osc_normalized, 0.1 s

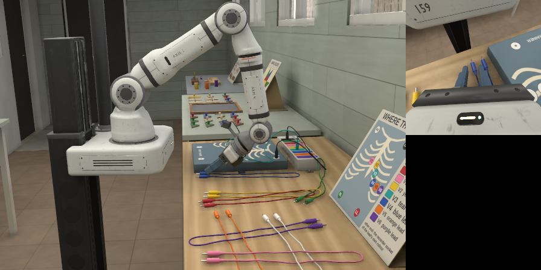R 312 28 835, -77 15 -62, 19 98 0, 24. Base. Camera 410 -1461 1312, -8 97 -23, 100 7 -3

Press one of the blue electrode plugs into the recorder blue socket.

[-0.026, 0.003, -0.041, 0.000, 0.000, 0.000, 0.56, 0.000, 0.000, 0.000]
